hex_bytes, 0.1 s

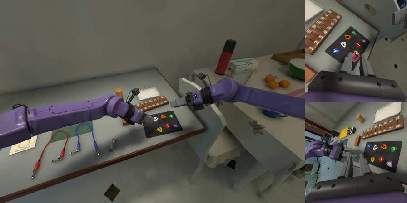R 96 396 428, -81 53 24, 56 59 58, 23. L -18 485 422, 62 71 32, 62 -21 -75, 25. Camera 590, 0 67 75, 100 0 0

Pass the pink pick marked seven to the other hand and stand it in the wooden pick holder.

8117DD8E67977B88BDC108048047EF7FF836821BE3
